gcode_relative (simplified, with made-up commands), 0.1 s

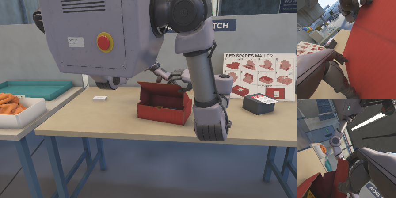R 407 -81 203, 31 79 -52, -34 61 72, 55, tips 15 12 124, 24 81 125, 5 81 125, -14 82 122, -35 82 109. L 551 18 114, 0 -2 -100, -7 100 -2, 95, tips 15 9 124, 25 -100 126, 5 -103 125, -16 -104 122, -39 -100 104. Base. Camera -523 -352 520, 85 38 -37, 39 -92 -4

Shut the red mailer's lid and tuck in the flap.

T1 G91 G1 X-1.1 Y0.2 Z-1.2 A-0.1 B-3.9 C0.0 S54.3
T2 G91 G1 X4.8 Y1.0 Z-1.5
